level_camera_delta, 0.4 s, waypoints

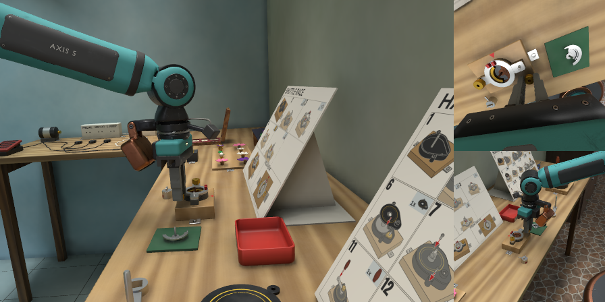R -113 225 668, 0 100 0, -13 0 -99, 18. Camera 284, -1 20 98, 100 5 0

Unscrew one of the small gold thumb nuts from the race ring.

R500510500500500500482
